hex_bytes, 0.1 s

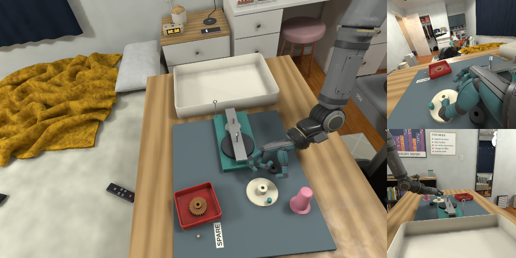R 114 567 310, -35 56 -75, -91 0 42, 30, tips 13 10 91, 13 69 92, 5 37 62. Base. Camera 634, -10 75 66, 99 14 0

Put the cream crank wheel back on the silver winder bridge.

800800800800800800A2D800800800800800800800800800800800800
